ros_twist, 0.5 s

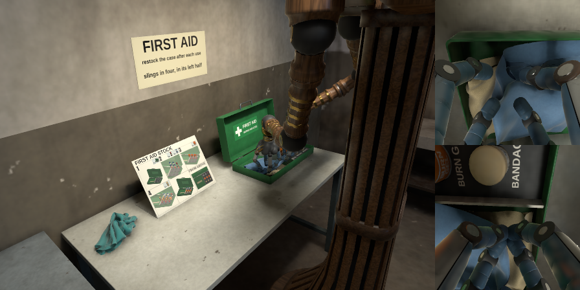R 429 -417 866, 9 7 -99, -63 77 -1, 1, tips 0 -9 177, 10 1 177, 0 11 179, -13 -3 176. L 470 -260 869, 6 -8 -99, 78 63 0, 45, tips 0 35 179, 41 0 180, -1 -30 177, -28 -2 177. Base. Camera -231 1122 1678, 56 -73 -40, -81 -59 -5

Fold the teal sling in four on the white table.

right_twist: {linear: {x: 0.000, y: 0.000, z: 0.000}, angular: {x: 0.00, y: 0.00, z: 0.00}}
right_gripper: {position: 0.038}
right_thumb: {thumb_x: 0.000, thumb_y: -0.029, thumb_z: 0.006}
right_index: {index_x: 0.036, index_y: 0.001, index_z: 0.010}
right_middle: {middle_x: -0.001, middle_y: 0.037, middle_z: 0.010}
right_ring: {ring_x: -0.031, ring_y: 0.002, ring_z: 0.009}
left_twist: {linear: {x: 0.000, y: 0.000, z: 0.000}, angular: {x: 0.00, y: 0.00, z: 0.00}}
left_gripper: {position: 0.050}
left_thumb: {thumb_x: 0.000, thumb_y: 0.000, thumb_z: 0.000}
left_index: {index_x: 0.000, index_y: 0.000, index_z: 0.000}
left_middle: {middle_x: 0.007, middle_y: 0.030, middle_z: 0.001}
left_ring: {ring_x: 0.023, ring_y: 0.010, ring_z: 0.004}
cmd_vel: {linear: {x: 0.000, y: 0.000}, angular: {z: 0.000}}
